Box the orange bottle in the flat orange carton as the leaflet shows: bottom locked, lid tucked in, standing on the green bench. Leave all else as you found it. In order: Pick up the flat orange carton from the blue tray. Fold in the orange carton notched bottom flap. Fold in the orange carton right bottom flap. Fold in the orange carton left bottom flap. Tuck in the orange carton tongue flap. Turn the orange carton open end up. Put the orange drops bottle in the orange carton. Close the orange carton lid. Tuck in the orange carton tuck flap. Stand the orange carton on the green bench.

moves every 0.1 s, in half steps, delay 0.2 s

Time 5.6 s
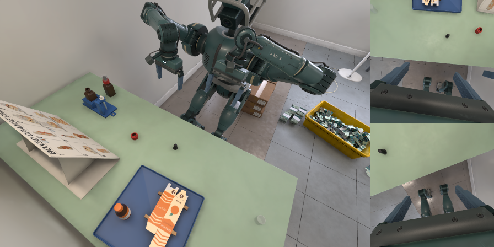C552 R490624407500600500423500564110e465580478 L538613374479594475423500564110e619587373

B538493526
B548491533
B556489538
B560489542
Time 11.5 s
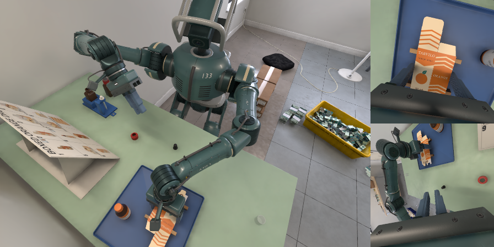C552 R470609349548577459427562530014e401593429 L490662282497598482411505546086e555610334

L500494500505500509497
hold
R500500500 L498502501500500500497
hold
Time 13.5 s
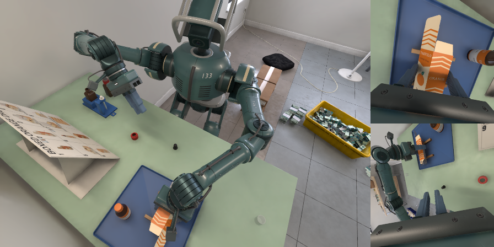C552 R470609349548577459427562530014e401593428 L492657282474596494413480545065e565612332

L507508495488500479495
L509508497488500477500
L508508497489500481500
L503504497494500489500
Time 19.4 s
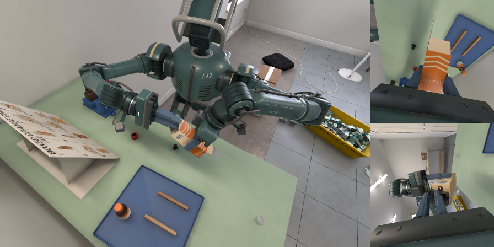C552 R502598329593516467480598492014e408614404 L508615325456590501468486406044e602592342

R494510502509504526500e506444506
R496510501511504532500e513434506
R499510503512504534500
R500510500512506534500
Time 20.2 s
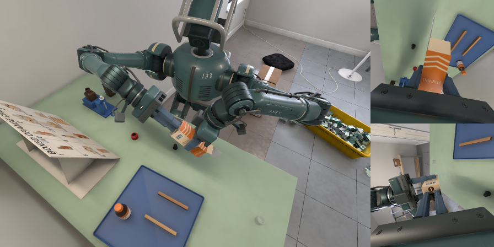C552 R500603329577554466445583507014e413596405 L508615325456590501468486406043e601592342

R474480516495498487500
R472488516491496475500
R472506512489494470500
R479522505489494470500
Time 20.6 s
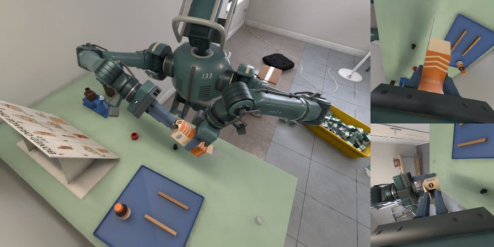C552 R496600332579550466448585505014e411596408 L508615325456590501468486406043e601592342

R496526499493496479500
R513518493e499514496
R521500495
R520486495
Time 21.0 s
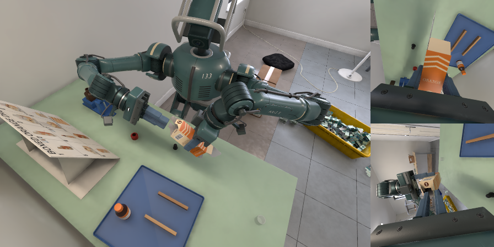C552 R493604333588533466464593498014e404609411 L508615325456590501468486406043e601592342

R516484497
R516486497
R518490496
R517496494
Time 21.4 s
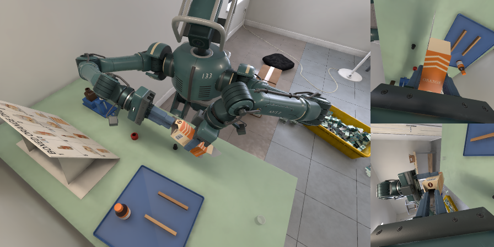C552 R497602332588533466464593498014e406607409 L508615325456590501468486406043e602592342

R517502494
R515502495
hold
R501500497 L500500500
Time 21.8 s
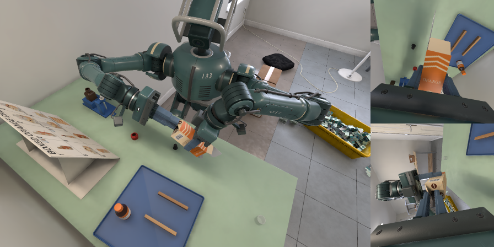C552 R501601331588533466464593498014e408605407 L508615325456590501468486406043e602592342

hold
hold
hold
hold
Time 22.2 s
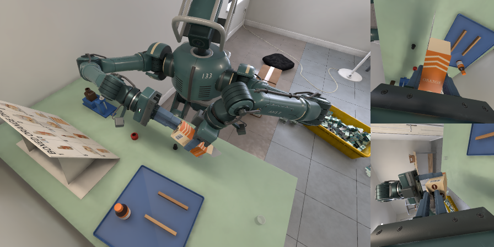C552 R501601330588533466464593498014e408605406 L508615325456590501468486406043e602592342

R482490510503502503500
R464482519509504507506
R460478520518506510500
R468484518530510508500
R481492513544514504500e508458512
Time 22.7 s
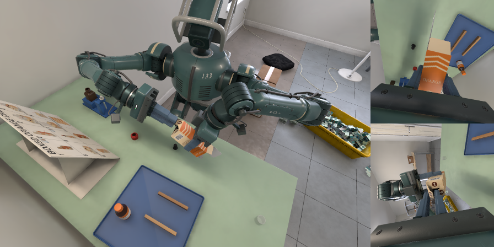C552 R497599332587537466462592502015e407603409 L508615325456590501468486406043e602592342

R492500507553518500500e517458500
R499502504556518497500e521466493
R499502504558518497500
R499500504558520497500
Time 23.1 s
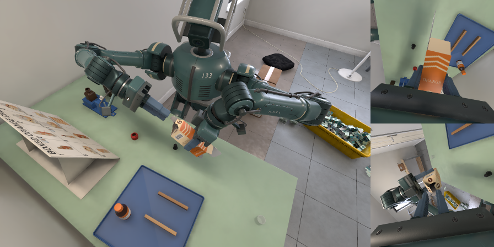C552 R492597335582550471460585533020e409595411 L508615325456590501468486406043e602591342

R500500506556520497500
R500500506556520497500
R500500506556520497500
R502500506556518495500e523482488
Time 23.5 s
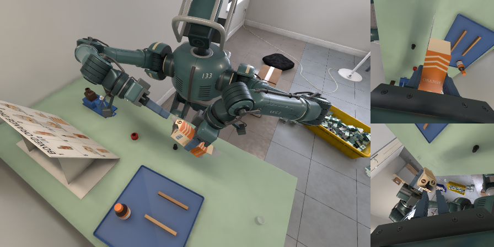C552 R493597336580558483470563572020e414589408 L508615325456590501468486406043e602592342

R502500506556518495500
R500498506556520497500
R500498506554518498500
R502498506545516497500
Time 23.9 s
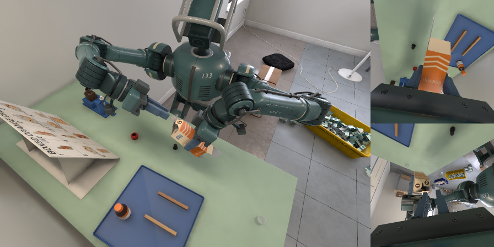C552 R493597338580560498483526595020e419586405 L508615325456590501468486406043e602592342

R501498504535512498500
R501498502521506499500
hold
hold
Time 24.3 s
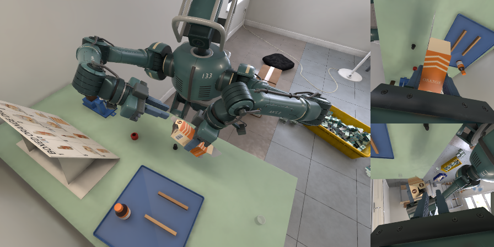C552 R493597339581557509495492600020e422585402 L508615325456590501468486406043e602592342

hold
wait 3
R519516493499502498500
R535530486
R535530484
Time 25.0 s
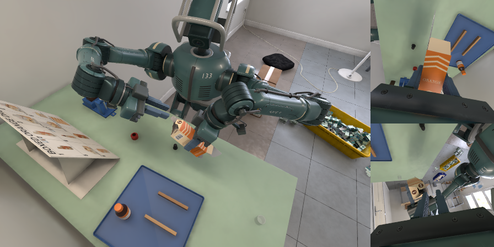C552 R493597339582557510496489599020e422585402 L508615325456590501468486406043e602592342

R528520488
R521514493e512498492
R516512492
R502504489
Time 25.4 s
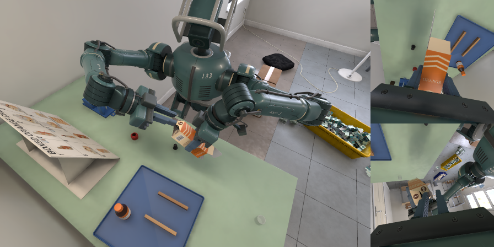C552 R498601336582556509497489599019e424587399 L509616324456590501468486406044e602592342

R497498486
R495496485497502499500
R495498485496504499500
R493498486490514501500
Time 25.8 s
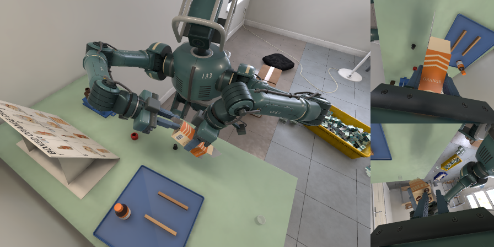C552 R501603334582556509497489599020e426587397 L508615325456590501468486406044e601592342

R493498487486522503500
R494496489482528502500
R496496489480530503500
R496498489480530503500
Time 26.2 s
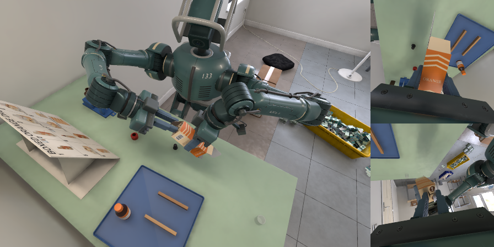C552 R500603330582557497506496600020e424586400 L508615325456590501468486406043e601592342

R497500491480530503500e482474545
R499500492482524502500e488474538
R502500493485520501500
R502502493490514501500
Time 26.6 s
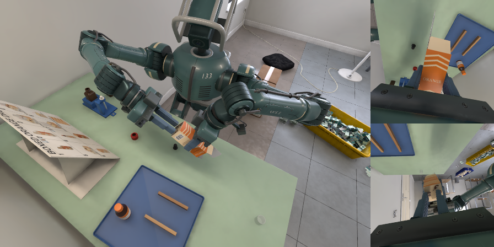C552 R499602328577556470529511595020e418582409 L508615325456590501468486406043e602592342

R504504494494508502500
R503502497498504501500
R500500500
R489492504502498499500
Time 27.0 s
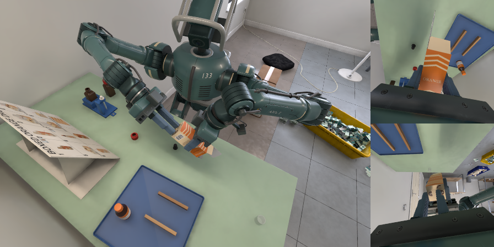C552 R499603327573554457539519590020e418578413 L508615325456590501468486406043e602591342

R478484510504494499500
R465476516506490500500
R462472518508486499500
R476482510506490498500
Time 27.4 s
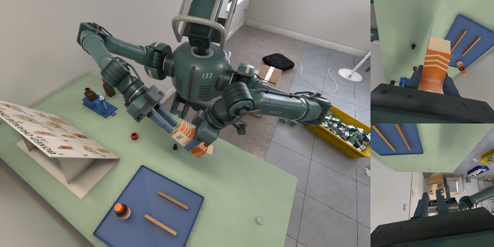C552 R497601328573554459538518591020e417579414 L508615325456590501468486406043e602591342

hold
hold
hold
R482490504499498503510 L503500501491514503500
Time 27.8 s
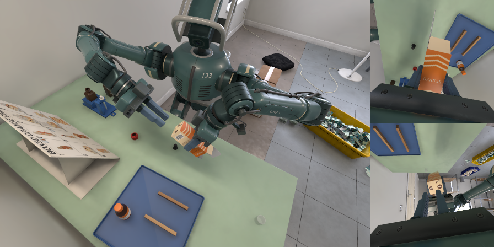C552 R492597330576555466532514594020e415581415 L508615325456590501468486406043e602591342

R463480504498494507535 L508500504480530505500
R457482498493488515500 L510498505473542507500
R461494490486480526500 L512498504469550509500
R466506480480472534500 L513498506467554509500
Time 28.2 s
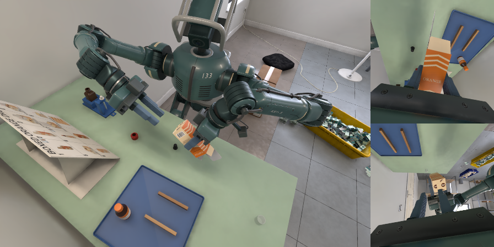C552 R488595331575557467530516594029e414581415 L509615325454589500458478412043e603593342

R470516475478466540500e535490467 L513498508467556509500
R472522469477464544500 L513498506467556509500
R474520469475464545500 L511498507465554510500e523518507
R472518469475464545500 L512498509465554510500e524518507
